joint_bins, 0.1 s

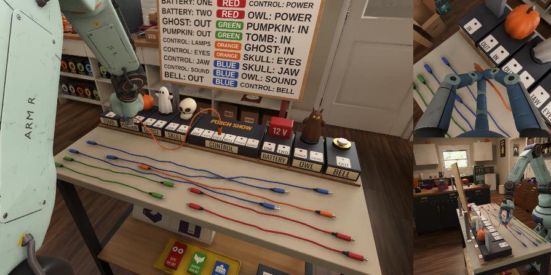R joints -19 19 110 61 18 34, 505 270 103, 38 48 -79, 40 -86 -32, 3, tips 0 -8 145, 10 4 145, -9 4 145. Torso joints 200. Base. Camera -41 -224 491, 77 30 -56, 36 -93 0

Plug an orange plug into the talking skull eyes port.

128 124 131 113 122 124 0 128 128 128 128 128 128 128 128 128 128 128 128 128
